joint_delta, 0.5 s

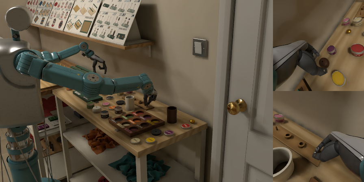R joints 71 41 -54 45 95 -54 -14, 664 -352 32, -6 39 -92, 99 15 0, 2, tips 16 34 124, 16 56 126, 6 44 71. L joints 67 29 -35 64 61 -71 -9, 664 240 85, -6 -14 -99, -90 43 0, 35, tips 14 -13 124, 15 -81 126, 6 -44 74. Torso joints 265. Base. Camera -211 -1596 656, 51 79 -34, 83 -55 -4

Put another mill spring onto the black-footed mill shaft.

R534536464575496487574498t501505499i500495499m500500496 L500500500499500501499500t500500500i500500500m500500500
